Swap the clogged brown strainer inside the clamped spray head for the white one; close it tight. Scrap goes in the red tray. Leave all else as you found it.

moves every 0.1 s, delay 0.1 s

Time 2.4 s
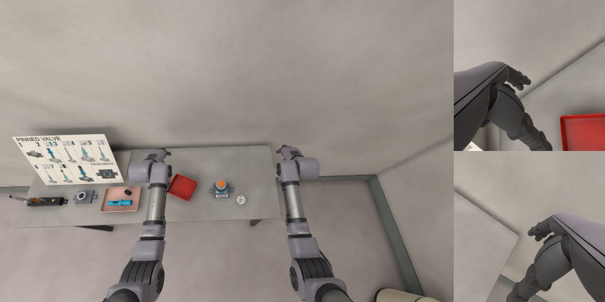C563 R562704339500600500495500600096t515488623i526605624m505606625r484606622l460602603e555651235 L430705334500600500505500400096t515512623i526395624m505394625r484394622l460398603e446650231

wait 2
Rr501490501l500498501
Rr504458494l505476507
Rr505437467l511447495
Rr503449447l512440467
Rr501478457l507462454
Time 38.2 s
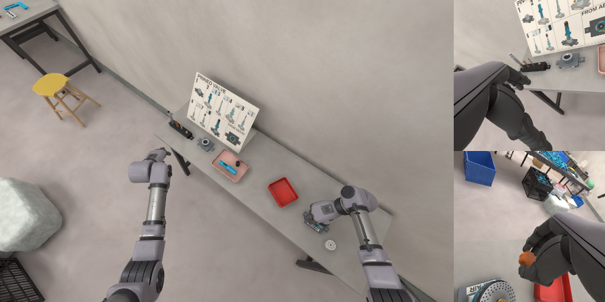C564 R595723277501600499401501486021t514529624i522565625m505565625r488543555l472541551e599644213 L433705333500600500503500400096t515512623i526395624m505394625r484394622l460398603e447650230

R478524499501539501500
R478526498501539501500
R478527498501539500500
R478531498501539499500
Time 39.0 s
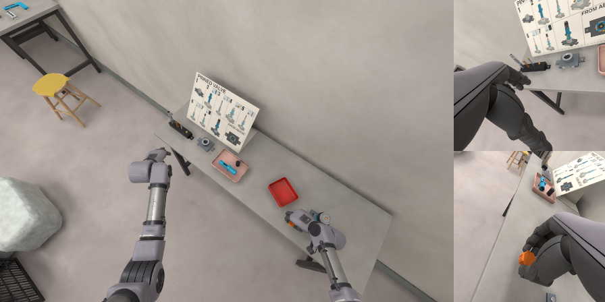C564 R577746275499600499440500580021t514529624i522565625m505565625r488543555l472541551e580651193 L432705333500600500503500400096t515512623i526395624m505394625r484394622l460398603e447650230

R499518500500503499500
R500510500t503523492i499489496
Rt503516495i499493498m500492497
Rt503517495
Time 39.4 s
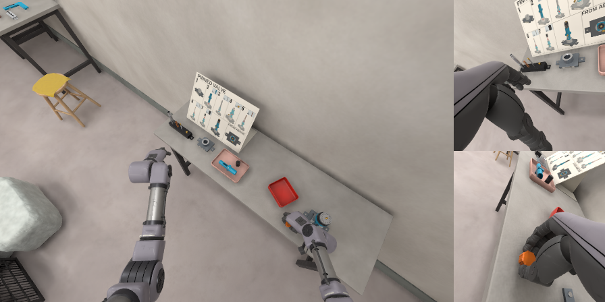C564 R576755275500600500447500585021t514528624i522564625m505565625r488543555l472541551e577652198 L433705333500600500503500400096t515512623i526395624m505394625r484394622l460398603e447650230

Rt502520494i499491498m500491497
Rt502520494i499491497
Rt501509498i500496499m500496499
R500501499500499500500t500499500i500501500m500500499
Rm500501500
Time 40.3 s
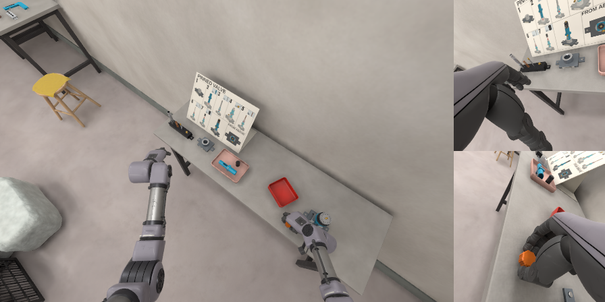C564 R577755275500600500446500584026t515526624i522567625m505567625r488543555l472541551e577652198 L433705333500600500503500400096t515512623i526395624m505394625r484394622l460398603e447650230

Rt500491500i501509500m500509500r500498505l500499504
R500494500t500489500i501511500m500511500r500497506l500499504
R500486500t500489500i501512500m500511500r500498507l500499505
R501479500500501500500t501489500i501512500m500511500r500499505l500499504
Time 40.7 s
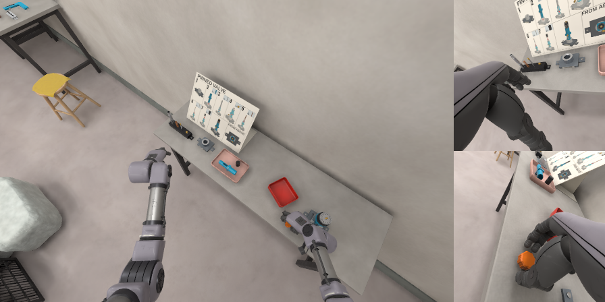C564 R577753275500600500446500584046t514516624i523577625m505578625r489541561l472539555e577652197 L432705333500600500503500400096t515512623i526395624m505394625r484394622l460398603e447650230

R503474500500502500500t501489500i501512500m500511500r500500504l500499504
R511471501500507500500i501507500r500500502l500499502
R522470502500513500500l500499501
R528473503500516500500
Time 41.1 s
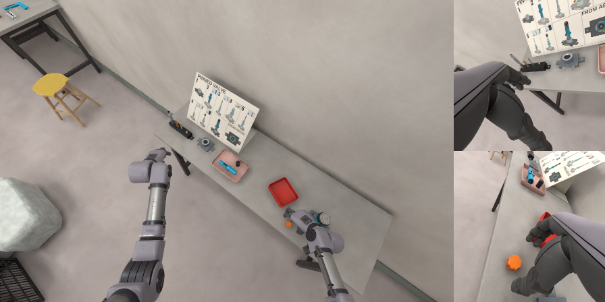C564 R581741275500600500455500589071t515504624i524590625m505590625r489540566l473538559e581650187 L432705333500600500503500400096t515512623i526395624m505394625r484394622l460398603e447650230

R528476504500518500500
R527479504500518500500
R527481503500518500500
R528482503500518500500
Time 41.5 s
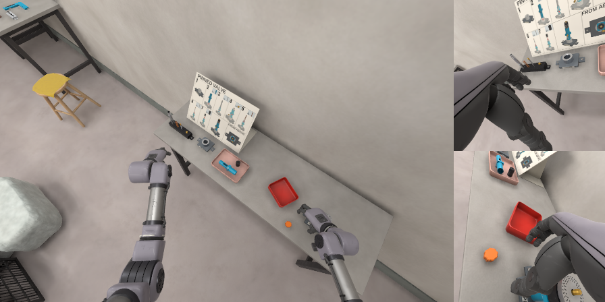C564 R593732277500600499479500598072t515503624i524590625m505591625r489540566l473538559e587647183 L433705333500600500503500400096t515512623i526395624m505394625r484394622l460398603e447650230

R529482503500519500500
R531483503500518500500
R533485504501517499500
R531491503500514499500
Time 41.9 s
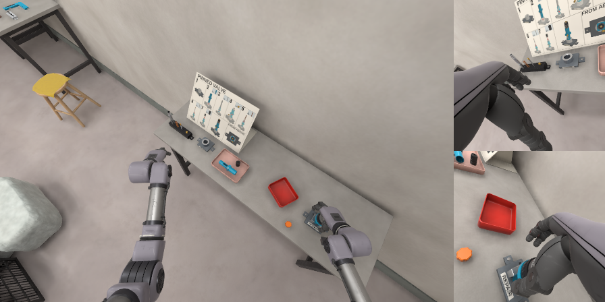C564 R606724278500600500505500600072t515503624i524590625m505591625r489540566l473538559e594643181 L433705333500600500503500400096t515512623i526395624m505394625r484394622l460398603e447650230

R523500502500510500500
R514511502500506500500
R506520501
R500521500
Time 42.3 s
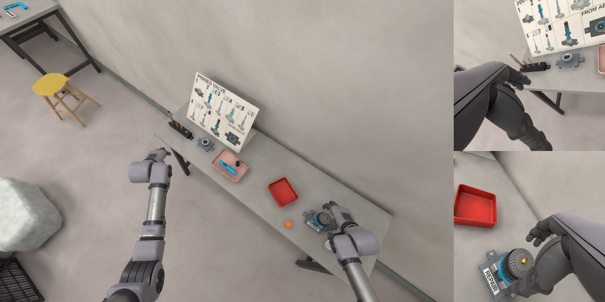C564 R612728279500600500514500599072t515503624i524590625m505591625r489540566l473538559e595644184 L433705333500600500503500400096t515512623i526395624m505394625r484394622l460398603e447650230

R499516500
R500508500
R500503500
hold
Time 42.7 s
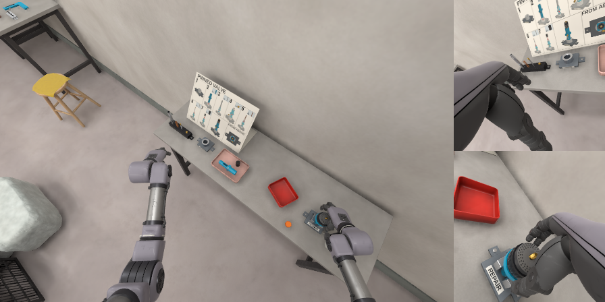C564 R612732279500600500514500599072t515503624i524590625m505591625r489540566l473538559e593645186 L433705333500600500503500400096t515512623i526395624m505394625r484394622l460398603e447650230

hold
R499501500t500503500i500496500m500497500
R499502500t500507500i499493500m500494500
R499502500t500510500i499490500m500491500
Rt500511500i499494500m500490500
Rt500504500i499495500m500495500
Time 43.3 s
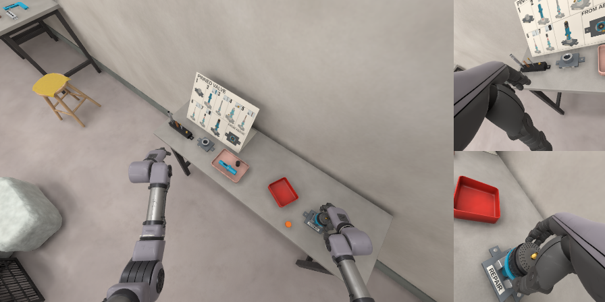C564 R612733279500600500514500599056t515511624i524582625m505583625r489540566l473538559e592646186 L433705333500600500503500400096t515512623i526395624m505394625r484394622l460398603e447650230

Rt500498500i500495500m500495500
Rt500504500i500497500m500498500
Rt500513499i500496500m500496499r500500497l500500498
Rt501520497i500495499m500494498
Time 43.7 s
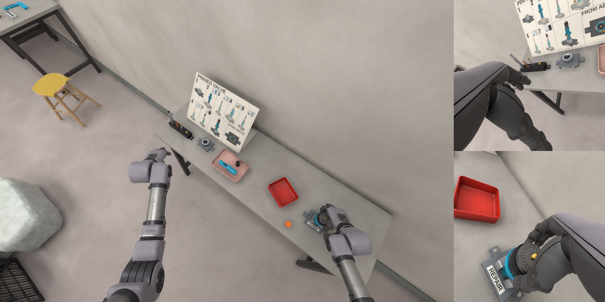C564 R612733279500600500514500599052t515512625i523579625m505580625r489540565l473538559e592646186 L433705333500600500503500400096t515512623i526395624m505394625r484394622l460398603e447650230

R500498500i500494499r500500497l500500497
R500490500t501518497i499491499m500490498r500500497
R500481500i499490499l500500498
R500473500r500500497l500500498
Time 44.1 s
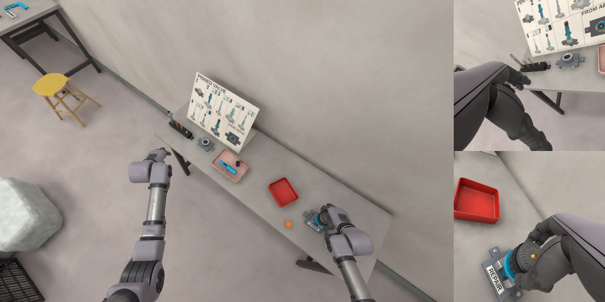C564 R612729279500600500514500599050t515514624i523579625m505580625r489540561l473538556e594644184 L433705333500600500503500400096t515512623i526395624m505394625r484394622l460398603e447650230

R501468500r500501497l500500498
R504465500500501500500
R508467499500502500500r500501498l500501498
R517481498500502500500
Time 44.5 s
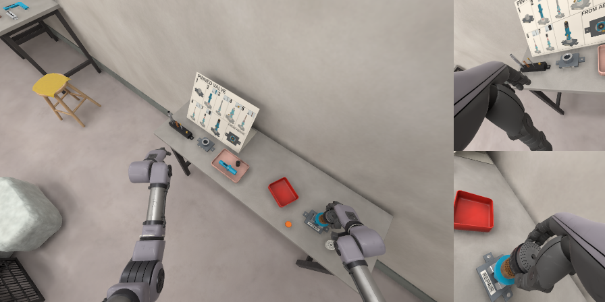C564 R613717279500600500515500599050t515514624i523579625m505580625r488541558l473538554e600640180 L433705333500600500503500400096t515512623i526395624m505394625r484394622l460398603e447650230

R526500497500503500500t502518497r500501498l500501498
R532522496500504500500
R535537495500506500500
R534545495500506500500r500501499l500501499
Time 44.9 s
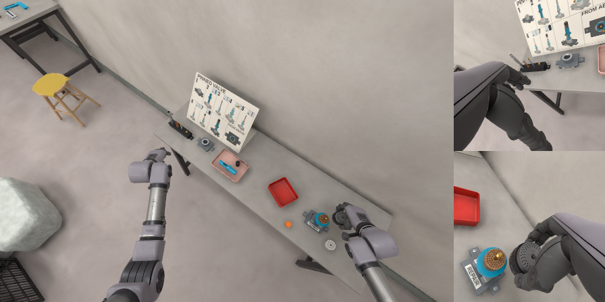C564 R624720277500600500520500598050t515514624i523579625m505580625r488542556l473539552e606636180 L433705333500600500503500400096t515512623i526395624m505394625r484394622l460398603e447650230

R532547496500506500500
R530550496500506499500
R525550496500505499500
R517546497500504499500
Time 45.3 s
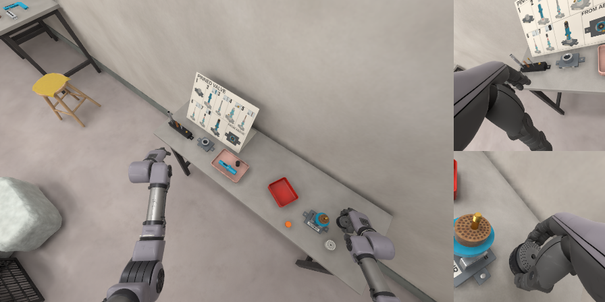C564 R637740275500600500528500596050t515514624i523579625m505580625r488543555l472540551e602642192 L433705333500600500503500400096t515512623i526395624m505394625r484394622l460398603e447650230

R510537499
R505526500
R502516500
R501508500
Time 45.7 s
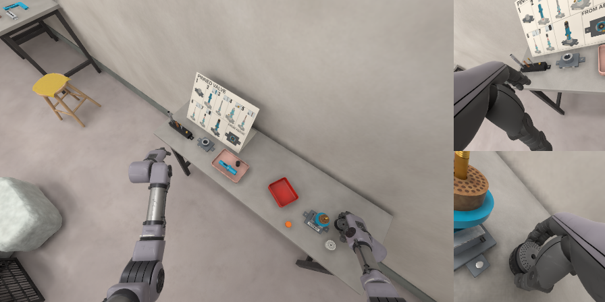C564 R641754275500600500531500595050t515514624i523579625m505580625r488543555l472540551e598645212 L433705333500600500503500400096t515512623i526395624m505394625r484394622l460398603e447650230

hold
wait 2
R498502499t502514499i499494500m500493499
Rt501505500i500498500m500498500
R498502499500499501500t500499500i500501500m500501500
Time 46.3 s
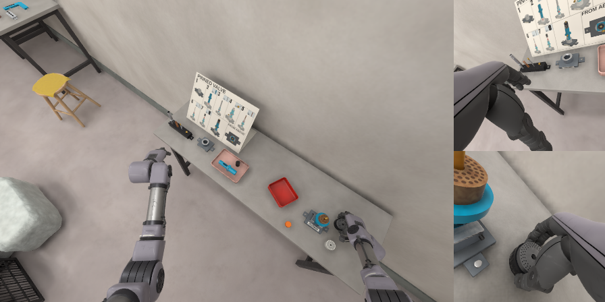C564 R641754275501600500531500595050t515513624i523578625m505579625r488543555l472540551e598644214 L433705333500600500503500400096t515512623i526395624m505394625r484394622l460398603e447650230

hold
Rt500499500i500501500m500501500
R499500499i500501500
Rt500497500i500503500m500503500
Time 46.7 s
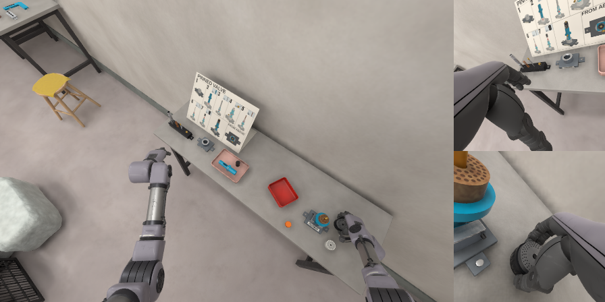C564 R641755275500600500530500595053t515512624i523580625m505581625r488543555l472540551e598644215 L433705333500600500503500400096t515512623i526395624m505394625r484394622l460398603e447650230

R500498500t500494500i501507500m500506500r500499503l500499502
R500492500t500492500i501510500m500509500r500497506l500499504
R500486500r500498507l500499504
R500480499t500496500r500498506l500499505
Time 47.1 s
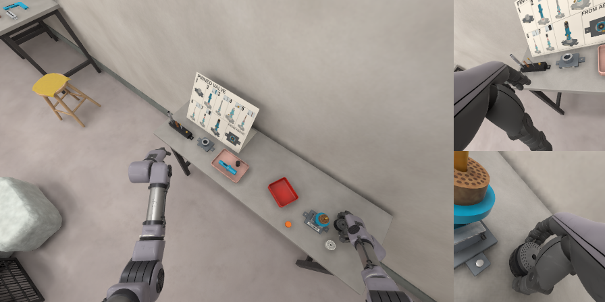C564 R641753275500600500530500595065t515506624i524587625m505587625r488542558l473539553e598644212 L433705333500600500503500400096t515512623i526395624m505394625r484394622l460398603e447650230

R499476500r500500505l500499505
R495474501500499500500r500500503
R489473502500498500500
R477472503500496500500r500500501
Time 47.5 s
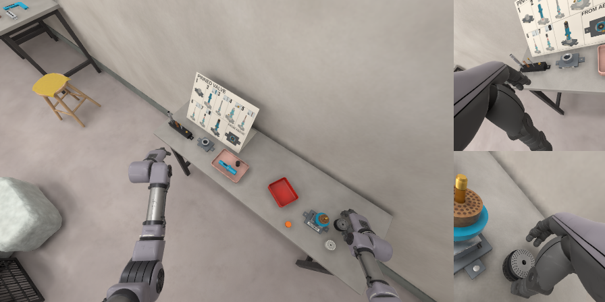C564 R639743275500600499529501596073t515502624i524591625m505591625r489540565l473538559e601643197 L433705333500600500503500400096t515512623i526395624m505394625r484394622l460398603e447650230

R464471505501494500500
R455474506501492500500
R453477507500492501500
R458484506500493501500
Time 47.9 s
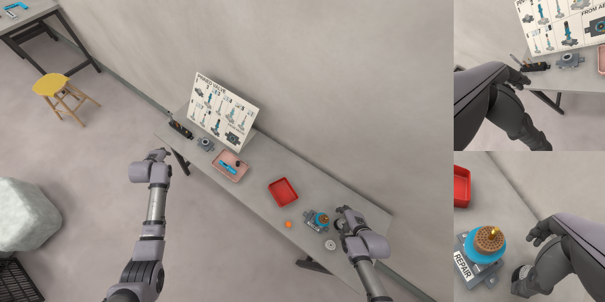C564 R627732277501600500522500598073t515502624i524591625m505591625r489540566l473538559e600642187 L433705333500600500503500400096t515512623i526395624m505394625r484394622l460398603e447650230

R466490505500495501500
R478502502
R490511501500499500500
R497514501
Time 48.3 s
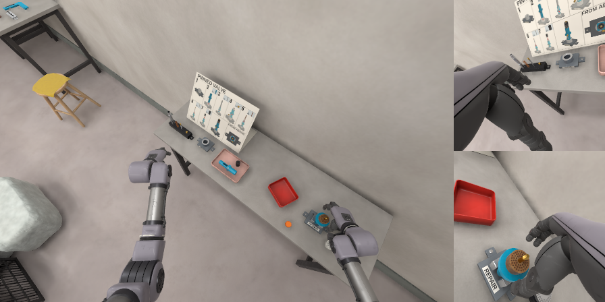C564 R612729279500600500515500599073t515502624i524591625m505591625r489540566l473538559e593645184 L433705333500600500503500400096t515512623i526395624m505394625r484394622l460398603e447650230

R499512500
hold
R500502500
hold
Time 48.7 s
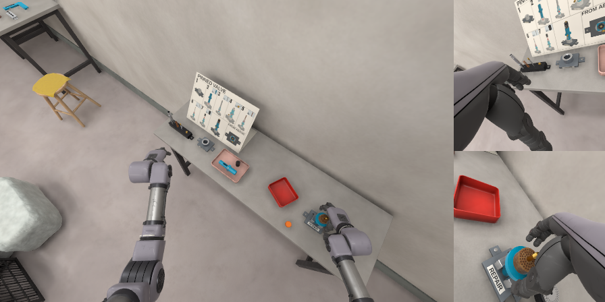C564 R612733279500600500514500599073t515502624i524591625m505591625r489540566l473538559e592646186 L433705333500600500503500400096t515512623i526395624m505394625r484394622l460398603e447650230

hold
R500501500t500502500i500498500m500498500
R501502501t500506500i499494500m500495500
Rt500509500i499491500m500491500
Rt500511500i499490500m500490500
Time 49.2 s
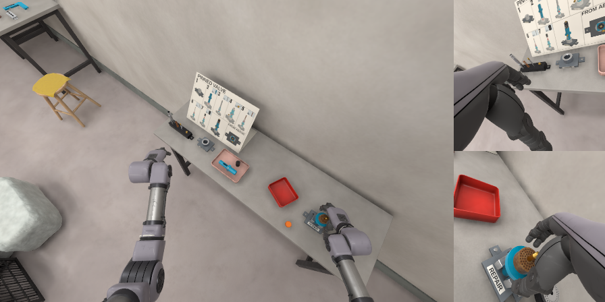C564 R612734279500600500514500599066t515506624i524587625m505587625r489540566l473538559e592646186 L433705333500600500503500400096t515512623i526395624m505394625r484394622l460398603e447650230

Rt500511500i499490500m500489500
Rt500511500i499489500m500489500
Rt500510500i499490500m500490500
Rt500508500i500495500m500495500
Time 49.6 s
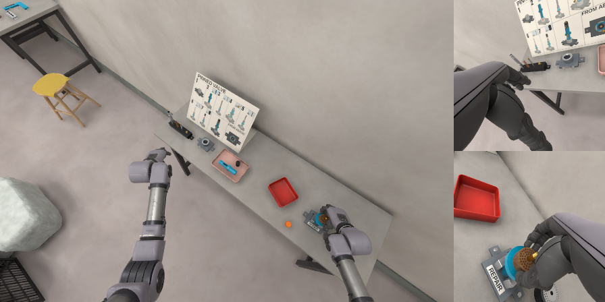C564 R612734279500600500514500599037t515520624i523572625m505572625r489540566l473538559e592646186 L433705333500600500503500400096t515512623i526395624m505394625r484394622l460398603e447650230

Rt500499500i500499500m500501500
Rt501505499i500497499m500498499r500500499
Rt501512497i500494498m500494498r500500497l500500497
Rt501516496i499492498m500492497
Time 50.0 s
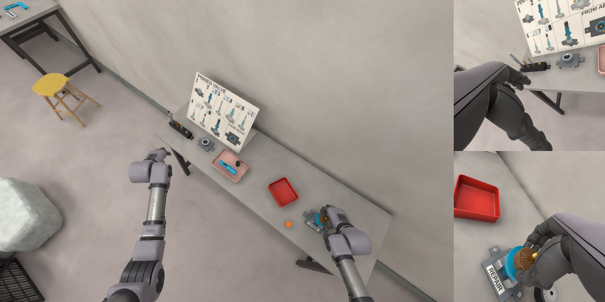C564 R612734279500600500514500599035t515521624i523571625m505571625r489540565l473538558e592646186 L433705333500600500503500400096t515512623i526395624m505394625r484394622l460398603e447650230

Rm500493498r500500497
R500498500t501516497i499490499m500492498r500500497l500500498
R499491500l500500498
R500482500t502516497r500500497l500500498
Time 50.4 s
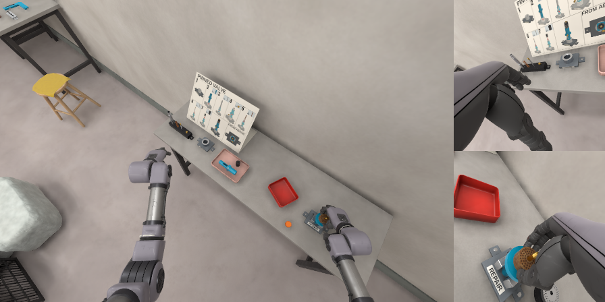C564 R612732279500600500514500599034t514521624i523570626m505571625r489540561l473538555e592645186 L432705333500600500503500400096t515512623i526395624m505394625r484394622l460398603e447650230

R500474500i499491498l500501498
R500469500r500501497l500501498
R498463502500498500500
R494460506500497501500t502517496r500501498l500501498
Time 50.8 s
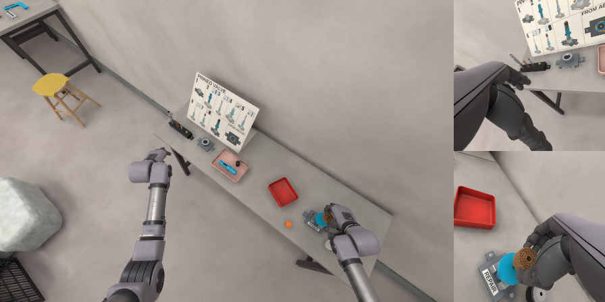C564 R612720279501600500514500599034t515521624i523570626m505570625r488541558l473539553e598641180 L432705333500600500503500400096t515512623i526395624m505394625r484394622l460398603e447650230

R486466514500495501500
R478480521500495500500r500501498
R469498530500493500500
R464513534500492500500
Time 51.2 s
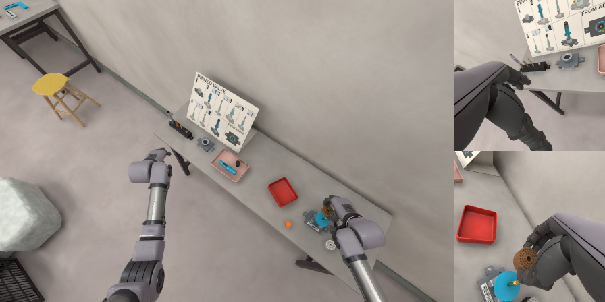C564 R605710285501600500508500600034t515521624i523570626m505570625r488542556l472539551e600640181 L433705333500600500503500400096t515512623i526395624m505394625r484394622l460398603e447650230

R463524535500491500500
R464529533500491500500
R467532531500491500500
R469534530500491500500
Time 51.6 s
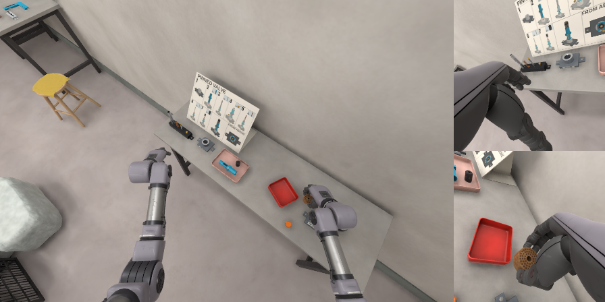C564 R589722301500600500493500600034t515521624i523570626m505570625r488542555l472539551e579652200 L433705333500600500503500400096t515512623i526395624m505394625r484394622l460398603e447650230

R470536529500491500500
R471536527500492500500
R475533523500494500500
R482526517500497500500
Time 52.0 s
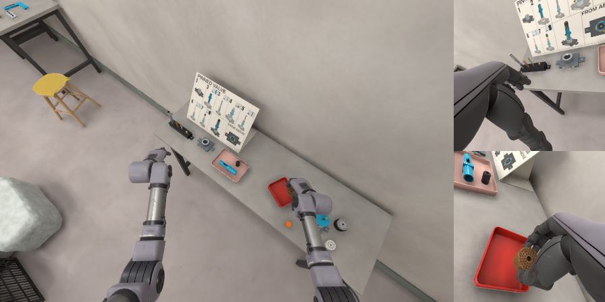C564 R578735312500600500482500598034t515521624i523570626m505570625r488542555l472539551e570653214 L432705333500600500503500400096t515512623i526395624m505394625r484394622l460398603e447650230

R489518510500498500500
R494512506
R497506502
hold
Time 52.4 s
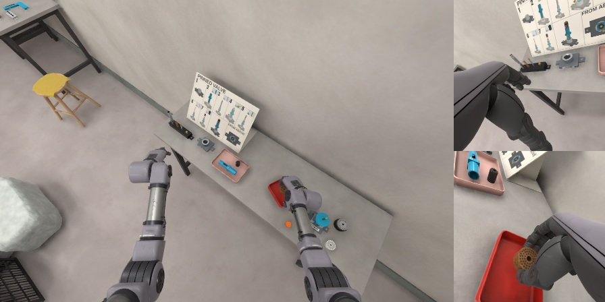C564 R573743316500600499479501598034t515521624i523570626m505570625r488542555l472539551e565652226 L433705333500600500503500400096t515512623i526395624m505394625r484394622l460398603e447650230

hold
R501500500
R501501500
R502508499
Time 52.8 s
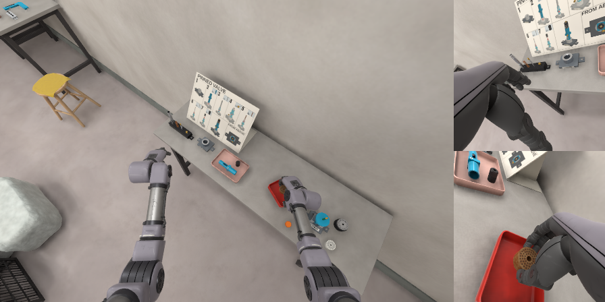C564 R573743316500600499479501598034t515521624i523570626m505570625r488542555l472539551e565652226 L433705333500600500503500400096t515512623i526395624m505394625r484394622l460398603e447650230

R503515498
R503522498
R502523499t503517496r500501500l500501499
R501520500
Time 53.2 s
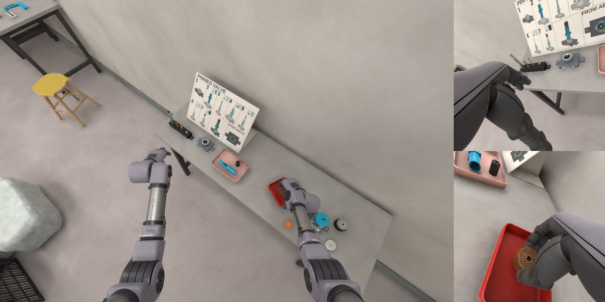C564 R574751315500600499479501598034t515521624i523570626m505570625r488543555l472540551e565649233 L432705333500600500503500400096t515512623i526395624m505394625r484394622l460398603e447650230

R501513500
R501506500
hold
R500502498500500500500
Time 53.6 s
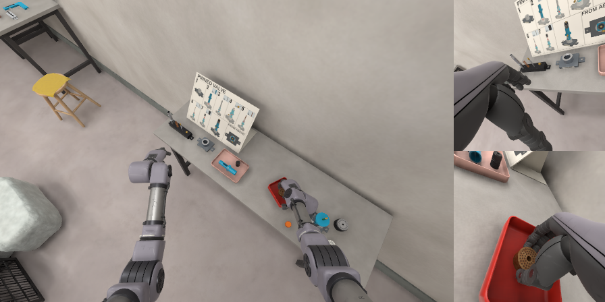C564 R575754315500600500479500598034t516521624i523570626m505570625r488543555l472540550e565647239 L433705333500600500503500400096t515512623i526395624m505394625r484394622l460398603e447650230

hold
hold
R500501498500499500500t501513498i499493498m500495499
Rt500504500i500498500m500498500
Rt500499500i500501500m500501500
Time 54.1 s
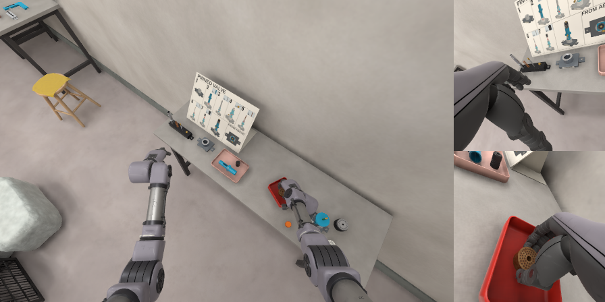C564 R575754315500600501479499598034t516521624i523571625m505570625r488543555l472540550e566647238 L433705333500600500503500400096t515512623i526395624m505394625r484394622l460398603e447650230

hold
Ri500501500m500501500
R500499500t500499500i500501500m500501500
R500492500t500497500i500503500m500503500
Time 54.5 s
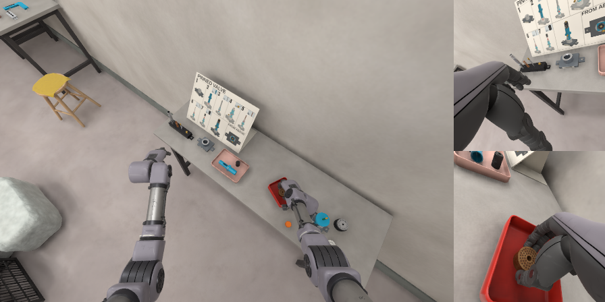C564 R575754315500600500479500598038t515519624i523572626m505572625r488543555l472540550e566647238 L433705333500600500503500400096t515512623i526395624m505394625r484394622l460398603e447650230

R499482500t500493500i501508500m500507500r500499503l500499503
R499474499t500491500i501510500m500510500r500497506l501498505
R501467498500503500500i501509500m500509500r500497506l501497506
R507460492500512500500m500506500r500498506l500499505
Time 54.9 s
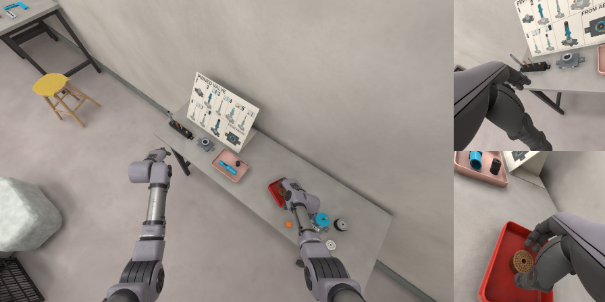C564 R574746315500600500479500598054t515512624i524581626m505580625r488541560l473539554e566652226 L432705333500600500503500400096t515512623i526395624m505394625r484394622l460398603e447650230

R513457483500521500500r500500505l500500504
R520461473500529500500
R526466467500535500500r500500502
R529473463500538500500
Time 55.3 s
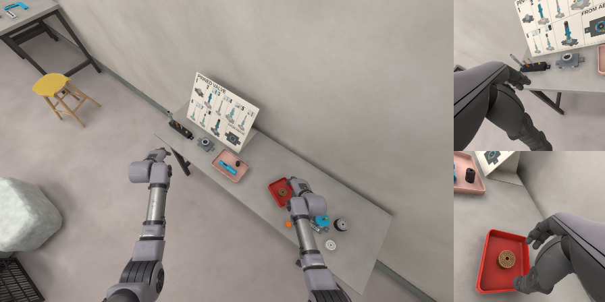C564 R580731309500600500505500600060t515509624i524584626m505584625r489540565l473538559e566654210 L432705333500600500503500400096t515512623i526395624m505394625r484394622l460398603e447650230

R531479461500540500500
R533484459500540500500
R535489457500540500500
R535495456500537499500
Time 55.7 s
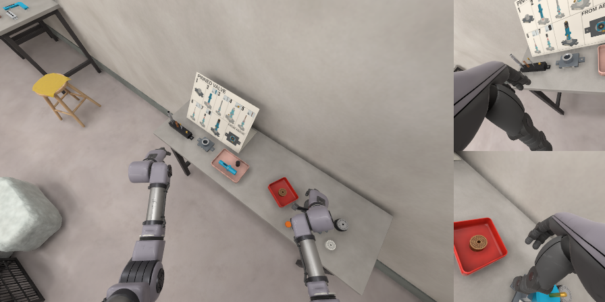C564 R592721292500600500558500582060t515509624i524584626m505584625r489540566l473538559e568653194 L432705333500600500503500400096t515512623i526395624m505394625r484394622l460398603e447650230

R536499454499535499500
R535506455499527500500
R535512456499520500500
R533520458499511500500
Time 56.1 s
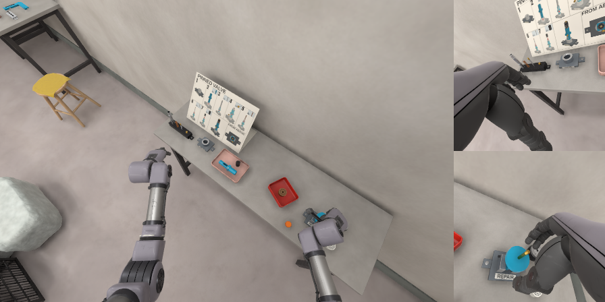C564 R606720274500600501589500546060t515509624i524584626m505584625r489540566l473538559e575651184 L432705333500600500503500400096t515512623i526395624m505394625r484394622l460398603e447650230

R530528461
R525538467
R520544473500500499500
R512542483
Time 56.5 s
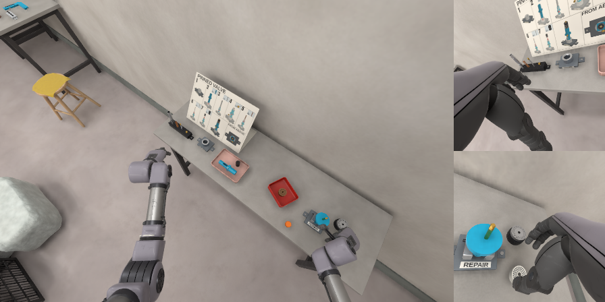C564 R619731258500600500593500537060t515509624i524584626m505584625r489540566l473538559e583646177 L433705333500600500503500400096t515512623i526395624m505394625r484394622l460398603e447650230

R506536491
R502525497
R501516499
R501508500
